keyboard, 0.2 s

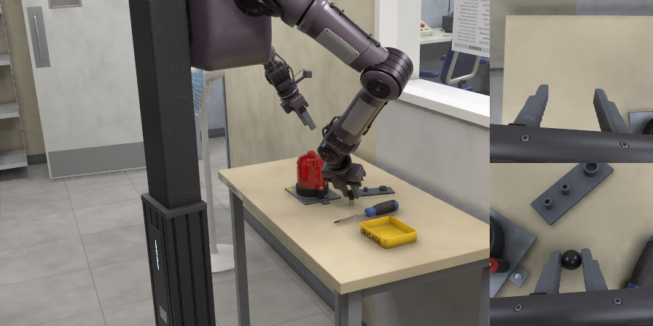R 273 655 1695, 31 82 48, 84 0 -54, 24. L 187 531 2044, 49 86 13, 25 0 -97, 55. Base. Camera 1476, -2 31 95, 100 5 0

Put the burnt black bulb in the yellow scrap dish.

R> d1 r18 s5 k1 e1 j1 x3
